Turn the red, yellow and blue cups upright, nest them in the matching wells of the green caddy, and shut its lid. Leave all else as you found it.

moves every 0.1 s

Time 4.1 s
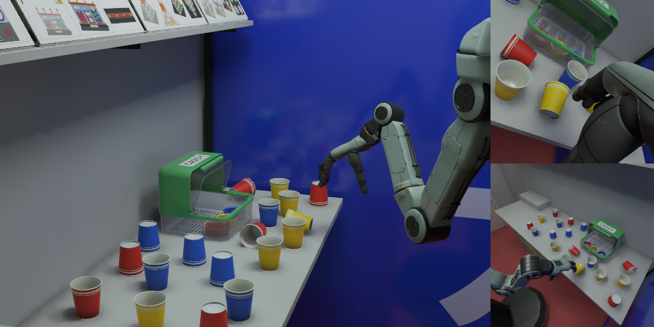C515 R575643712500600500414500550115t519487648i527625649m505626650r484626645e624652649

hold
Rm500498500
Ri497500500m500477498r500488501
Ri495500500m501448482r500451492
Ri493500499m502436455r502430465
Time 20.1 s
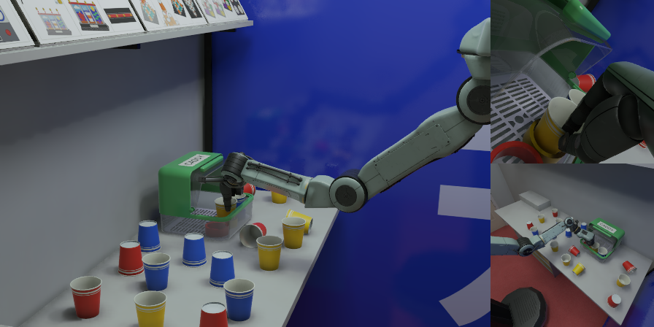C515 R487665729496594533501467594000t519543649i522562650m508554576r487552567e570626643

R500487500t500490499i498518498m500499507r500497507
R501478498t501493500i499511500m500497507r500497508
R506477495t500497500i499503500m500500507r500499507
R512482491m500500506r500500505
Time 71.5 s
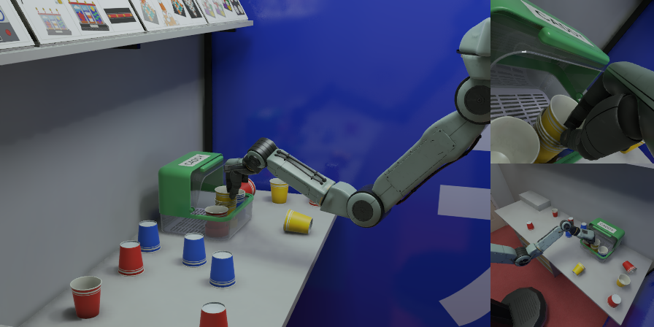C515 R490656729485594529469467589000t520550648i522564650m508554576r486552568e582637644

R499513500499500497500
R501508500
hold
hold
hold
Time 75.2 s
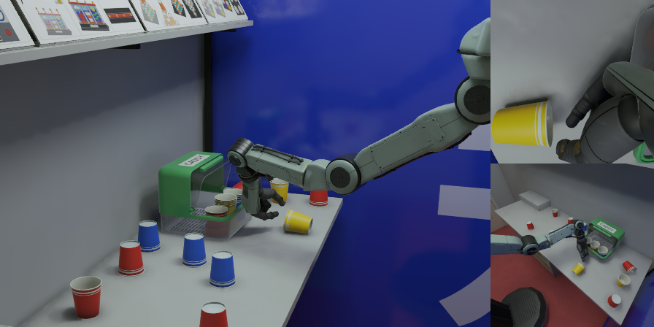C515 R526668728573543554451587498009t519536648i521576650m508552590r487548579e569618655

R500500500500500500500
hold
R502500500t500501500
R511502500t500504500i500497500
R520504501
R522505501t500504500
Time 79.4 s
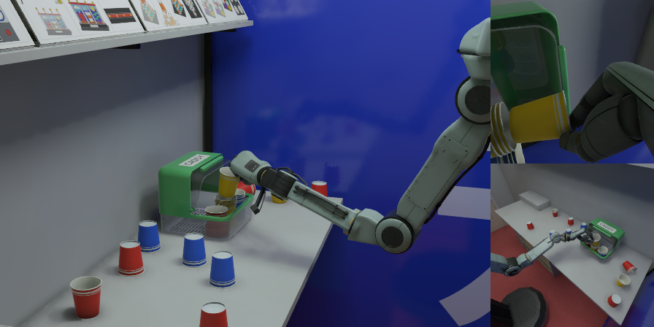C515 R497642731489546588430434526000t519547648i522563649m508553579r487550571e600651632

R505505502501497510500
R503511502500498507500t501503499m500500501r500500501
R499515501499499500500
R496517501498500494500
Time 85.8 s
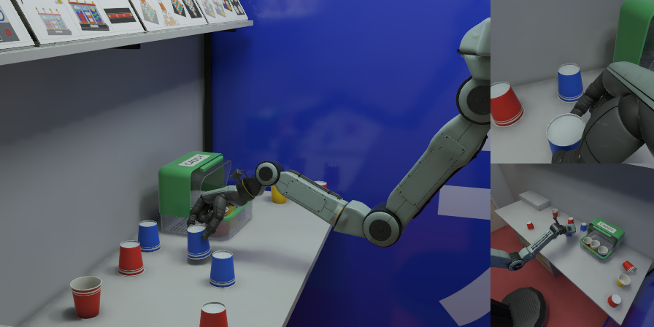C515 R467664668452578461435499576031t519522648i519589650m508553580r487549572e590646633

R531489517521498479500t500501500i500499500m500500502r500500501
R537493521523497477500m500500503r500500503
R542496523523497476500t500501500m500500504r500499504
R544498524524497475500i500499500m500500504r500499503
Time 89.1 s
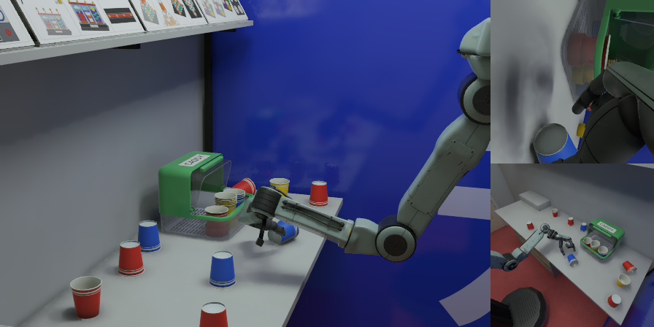C515 R518673694551560561423500564050t519509649i519603650m508552589r487549579e595651620

R507484504493502508500t500506500i500496500
R514478508488503513500t500509500i500492500
R520475512483504518500t500511500i500490500
R526474515480504522500t500511500i500489500
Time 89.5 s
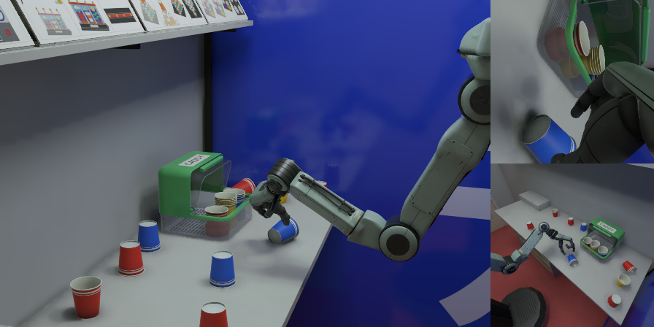C515 R524663697537582544427496568035t519519649i519594650m508552589r487549579e599652624

R529476518478505525500t500510500i500489500
R529483518478505524500t501509500i501489500
R527489518480505522500t500509500i501489500
R525495519480505522500t500509500i501494500
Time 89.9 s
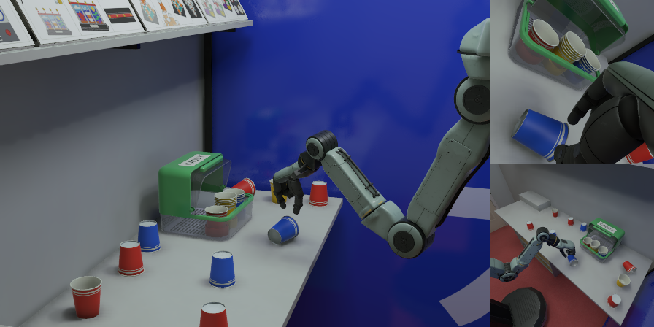C515 R535657703505599514434493575017t519531649i520580650m508552589r487549579e608654632

R524501519480504522500t500503500i501494500
R523506519480504522500t500504500
R522511520480505523500t500503499i500495499
R520517520479505523500t500501500i500499500
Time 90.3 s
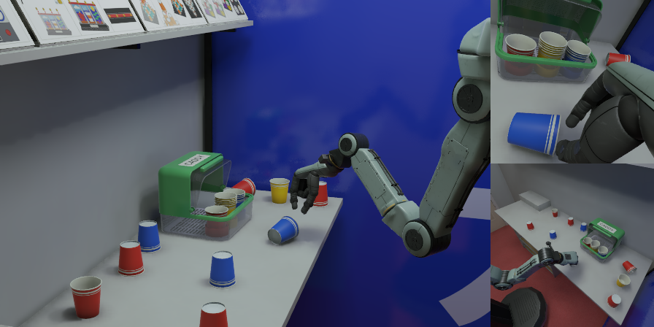C515 R544661710471594485441495581009t519536648i521575650m508552589r487549579e619655636

R518524519479505524500t500501500
R514528517480505523500
R509527512483504520500
R504523506486503517500
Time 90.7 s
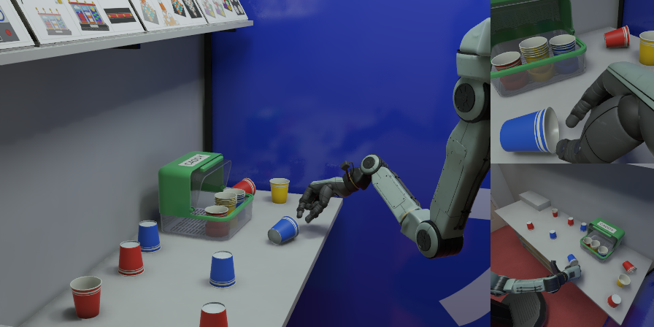C515 R548670716444575465446500584009t519536649i521576650m508552589r487549579e628657636

R499517500490503512500
R497511497493502507500
R498505498497501503500
hold
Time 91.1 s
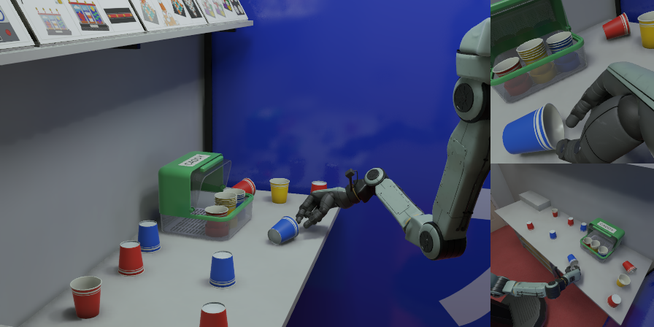C515 R547674715434563458448503586009t519536649i521576650m508552589r487549579e630657635

hold
hold
R494503492500501500500t500503500i500497500
R490507484500502500500t500505500i500494500
R489507484t500505500
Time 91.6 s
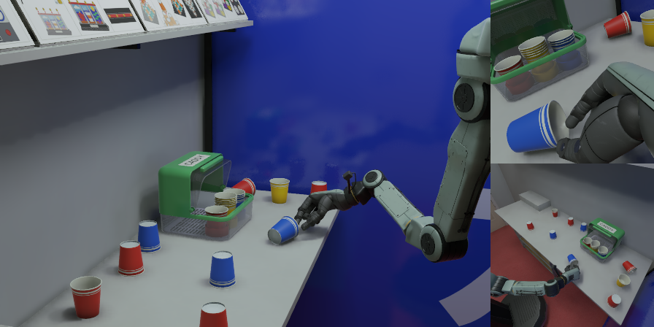C515 R545676712434563459450503586006t519539649i521574651m508552589r487549579e630658631

R490505487t500505500i501494500
R494504492t500505500i501494500
R497503497t500505500i501494500
Rt500505500i501494500
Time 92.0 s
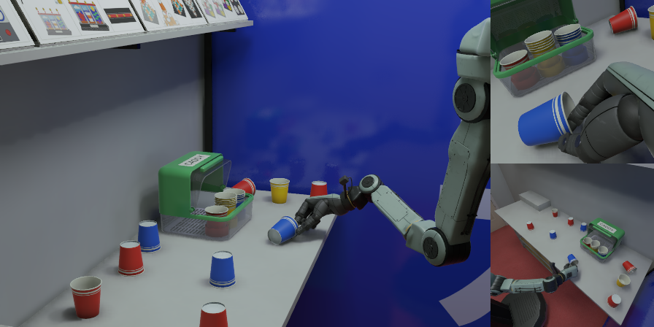C515 R541678708433563460450503587000t520545649i522566651m508552589r487549579e630659628

R500500499t500505500
Rt500501500
Rt500504498i500495498m500500499r500500499
Rt500507497i501491497m500500496r500500496
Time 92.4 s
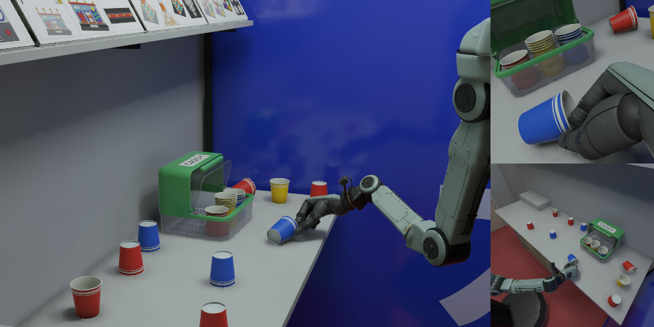C515 R541678708433563460450503587000t520547649i523564651m508552589r487549579e630659628

R500498501t501510496i502490496
R500491501501500500500m500500496r500500496
R499482501504501499500m500500496r500500497
R495473506509501496500i501491497m500500496r500500497
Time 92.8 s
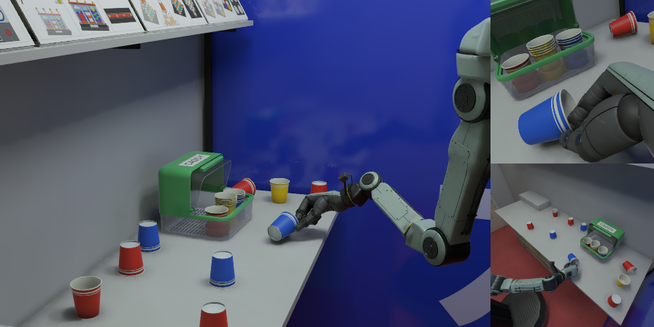C515 R541674709434564462451501587000t520548648i523562650m508553584r487549574e630659628

R490467513516502492500m500500496r500501497
R482461521522503489500
R474457527526503487500m500500496r500501497
R467456531528504486500
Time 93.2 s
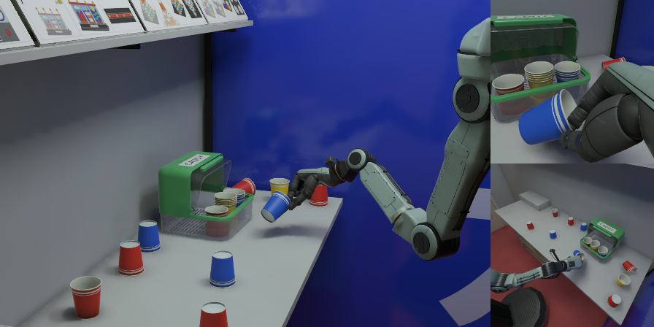C515 R535658718444582487452481586000t519548648i523562650m508553579r487550571e623656635

R463460532530505486500m500501497r500501497
R460466533531504486500
R459473532530504485500
R461483529529504486500
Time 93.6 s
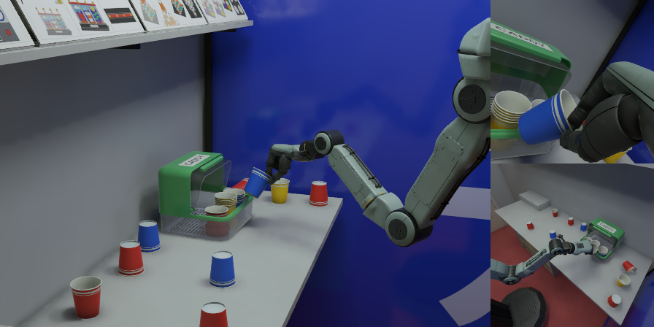C515 R519643735465589528450457575000t519548648i523562650m508554576r487551568e607650644

R464492526527504488500
R469500521523503490500
R475505515519503491500
R482508510514502494500
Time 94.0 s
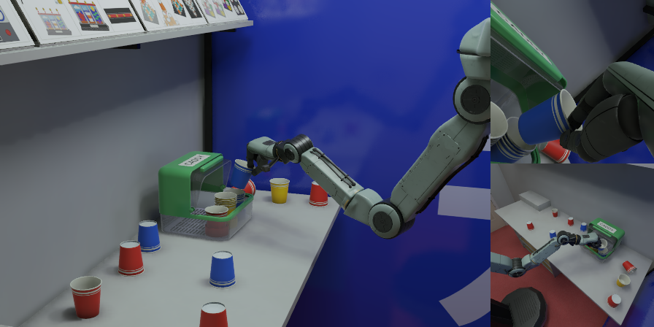C515 R506641746482579559445442561000t519548648i523562650m508554576r487551568e597645645

R487507506510501496500
R493505503
R498502500502500500500
hold
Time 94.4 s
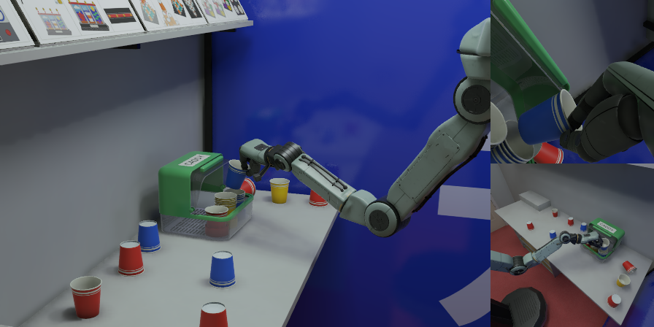C515 R502642748485574566443439556000t519548648i523562650m508554576r487551568e595644644

hold
R502506502500498502500
R504513503500498503500
R503518502499499500500
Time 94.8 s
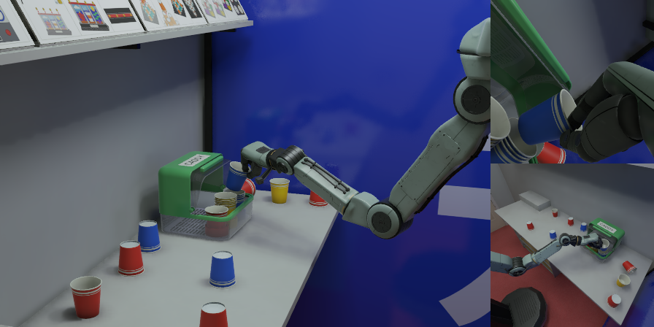C515 R503645749482573566444438555000t519548648i523562650m508554576r487551568e597646644

R498519502498499496500
R492516503496499489500
R488513504494500482500
R487512504493500481500
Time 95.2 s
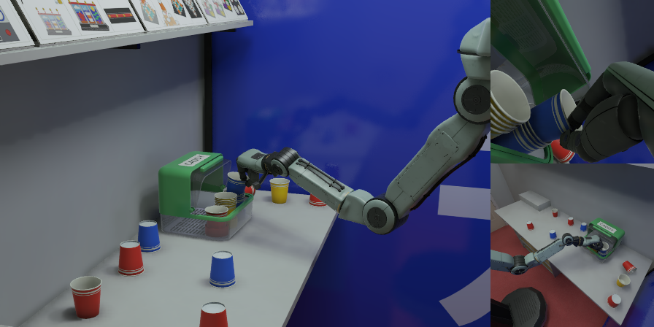C515 R501653750494579561435451557000t519548648i523562650m508554576r487551568e592642647

R489514503493500484500
R494514501496500490500
R498512500
R500507500
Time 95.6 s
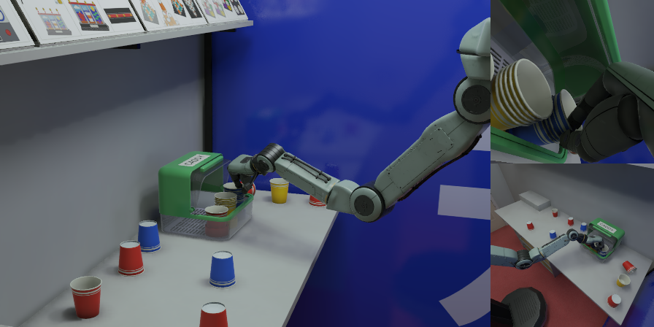C515 R498659751507583556428466560000t519548648i523562650m508554576r487551568e586636651

hold
hold
Rt502509498m500501499r500501499
Rt502507498i501493497
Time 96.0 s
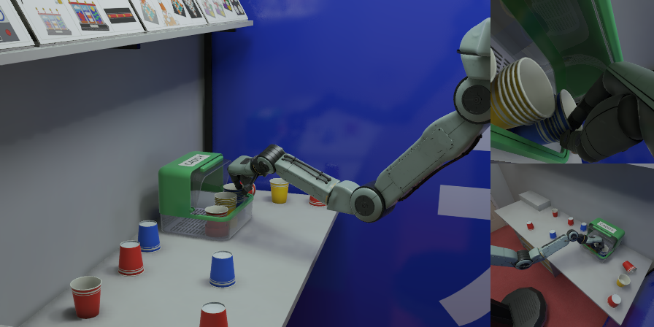C515 R499660751507583556428465560000t519548648i523562650m508554576r487551568e586636651

R500501500t500502499i500498499m500499500r499500500
Rt500500499i500501500m500499501r500499501
Rt500499500
Ri500501500
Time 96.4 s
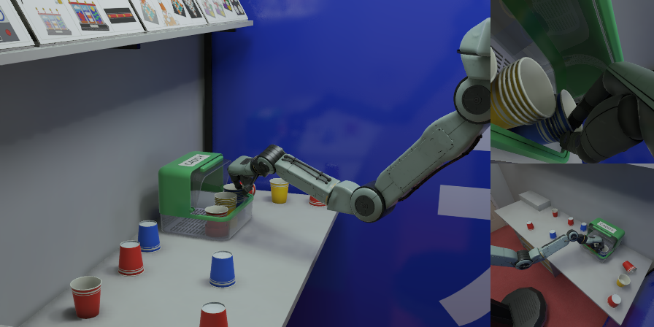C515 R499660751507583556428465560000t519547648i522564650m508553576r486551568e586636651

R500499500t500499500
R499498501t501497500i500503500
R499498501t501492500i499509500m500500502r500499503
R499496501t500489500i498512500m500497505r500499506
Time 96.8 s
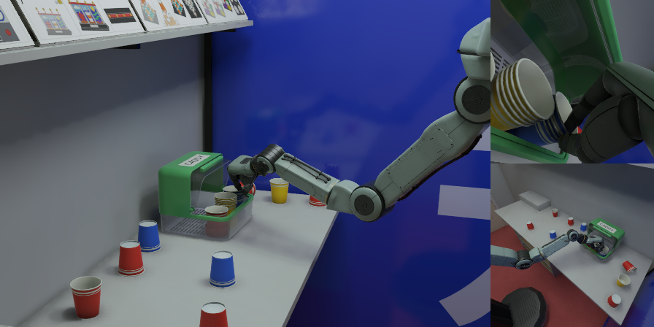C515 R498659751507583556428465560000t519545648i522565650m508553577r487551568e586636651

R498488498t500488500i498513500m500499508r500499506
R499479496t500488501i498512500m500500505r500499507
R504480497500501498500t500488501i499511500m500500503r500499506
R511485500501501495500t500488500i499511500m500500503
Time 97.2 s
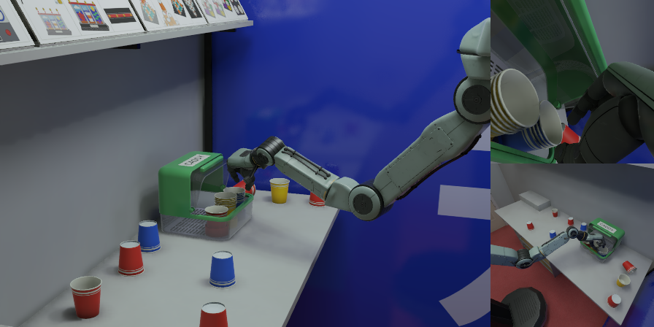C515 R499652750508582556428466560020t519528649i520583650m508552584r487549578e585635651

R523489506503501492500t500488500i500511500
R535493512503502490500t500488500i500511500m500500503
R546497518503502489500t500489500i500511500m500501503
R552499523504502488500t500489500i500511500
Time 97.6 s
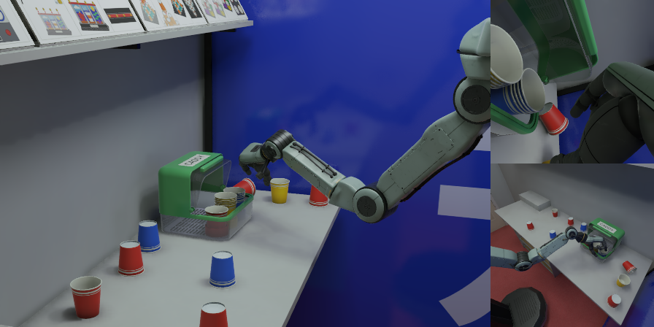C515 R513649755520578559425473560042t519514649i520597650m508552588r487549579e589638652

R554504528505503486500t500492500i500508500
R553508532505503486500t500496500i500505500
R550514534504503486500
R547517535505503486500
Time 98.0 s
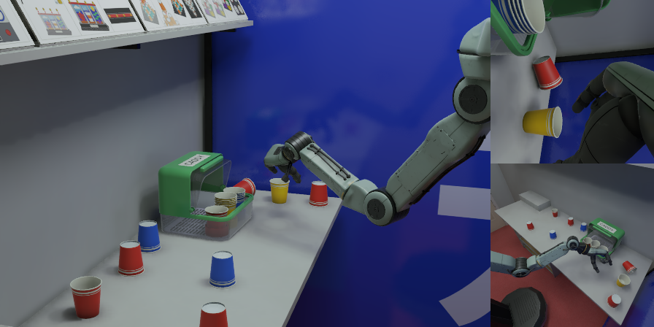C515 R538652768537568563423485562054t519507649i520605650m508553589r487549579e597640655

R542519536505502486500
R538521535504502486500
R530520530504502489500
R523519524504501492500
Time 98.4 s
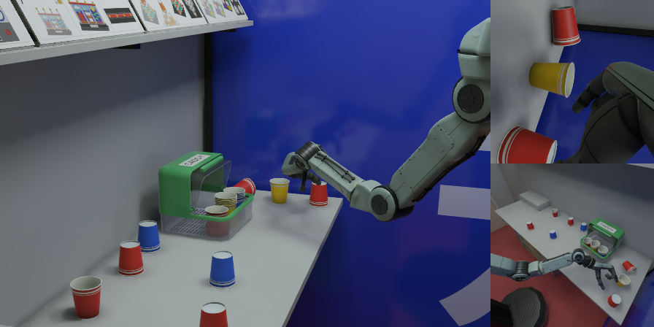C515 R555660783552555565423497564054t519507649i520605650m508553589r487549579e601639660

R516515518503500494500
R510510512502500496500
R504504506
hold
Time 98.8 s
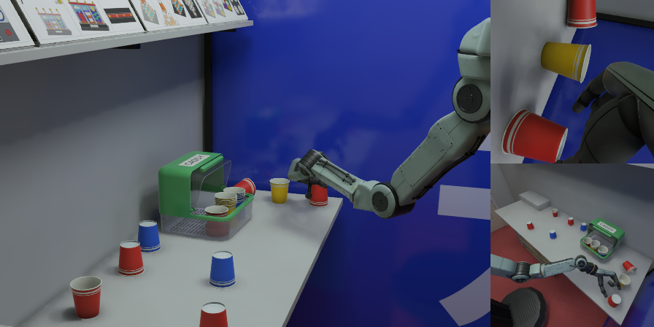C515 R561665789556550566423500564054t519507649i520605650m508553589r487549579e602638662

R499500500500500500500
hold
hold
R505504505t500502500i500499500
R510508511t500505500i500496500
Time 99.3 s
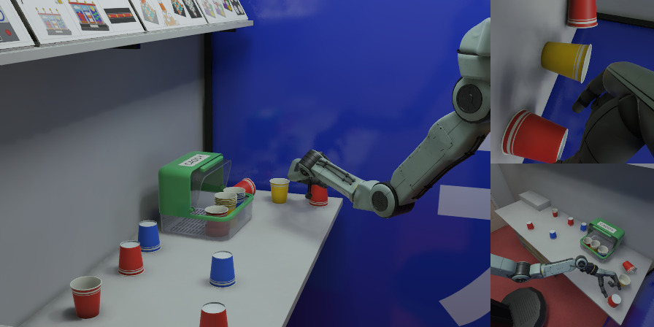C515 R561665790556550566424500564053t519507649i520605650m508553589r487549579e602638663

R512509513t500509500i500492500
R510509512t500511500i500490500
R507507509t500510500i500490500
R505504506t500502500i500497500
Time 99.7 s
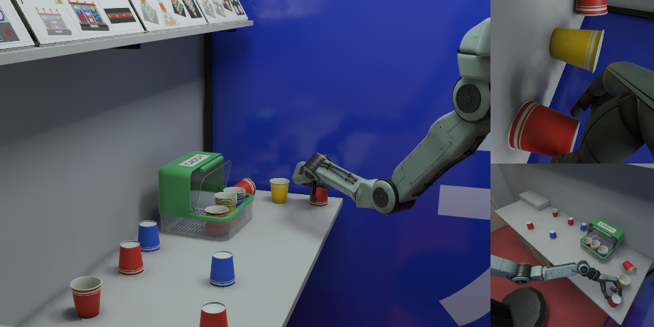C515 R566669795556550566424500564037t519518649i520595650m508553589r487549579e603636666

R503502503t500498500i500499500
Rt500501500i500498500
Rt500501500
Rt501506499i501494499m500500499r500500499
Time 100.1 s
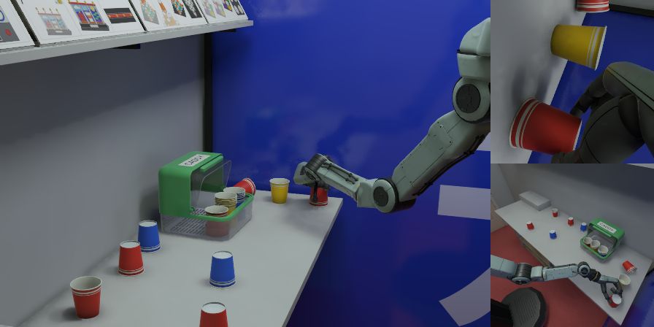C515 R567670796556550566424500564035t519519649i520592650m508553589r487549579e604636666

Rt501502500i500499500m500500501r500500501
Rt500503500i500497500r500500501
Rt500506499i500493499m500500498r500500498
R500499500t500510498i501489498m500499496r500500496
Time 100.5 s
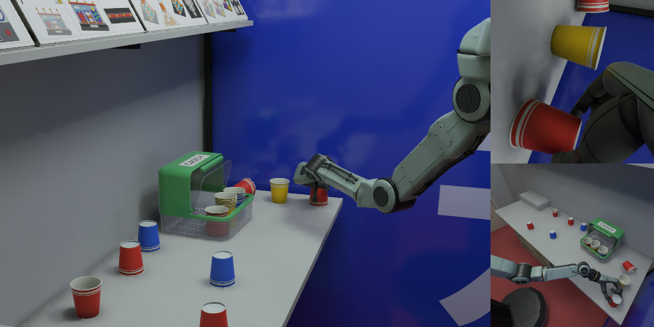C515 R567670796556550566423500564033t519520649i520590650m508553588r487549578e604636666

R500492500499500501500t501508499i501491499
R500485499498501503500t500507499i500494499m500500496r500500496
R500479497493502509500t500505500i500496500m500500496
R500478495487503515500t500503500i500497500m500500496r500500497
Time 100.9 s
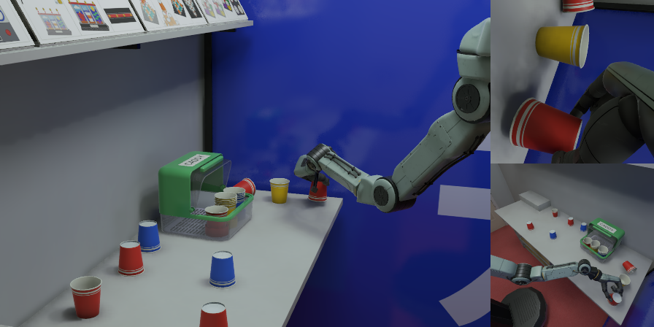C515 R566665795553557563424498565031t519521648i519589650m508552584r487549574e604636667

R497480490482504520500i501498500m500500497r500501498
R494485484479505523500t500502500m500501500r500501500
R491489478479505524500t500501500i501498500m500500502r500500502
R489494475479505524500i500499500m500500503r500500503
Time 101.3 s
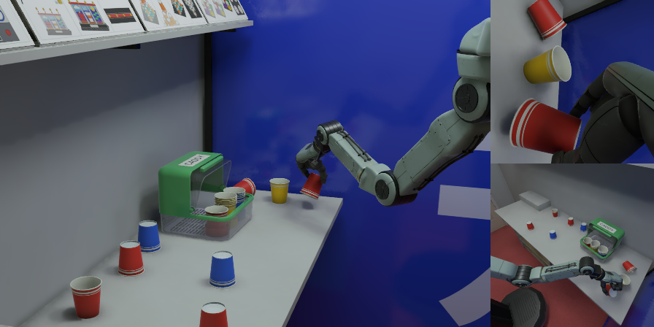C515 R562659786529588537431493572032t519520649i520589650m508552583r487549574e606633672

R488500472478505525500t500501500m500500503
R488504471478505525500m500500503r500500502
R489509469478505525500
R489512468478505525500t500501500m500500502r500499502
